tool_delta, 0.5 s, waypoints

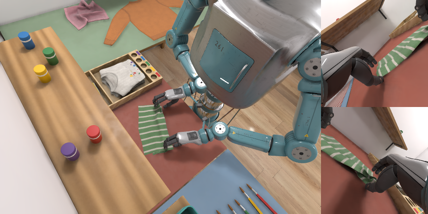R 97 836 516, -51 85 -12, -83 -52 -18, 45, tips 15 17 124, 21 78 125, 4 77 125. L 143 836 310, -51 85 -11, 83 52 19, 45, tips 15 -17 124, 21 -78 125, 4 -76 125. Base. Camera 866, 10 85 52, 99 -11 0

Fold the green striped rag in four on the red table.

R499497497502499500501t500499500i500500500m500500500 L500504496499500500502t500501500i500500500m500499500
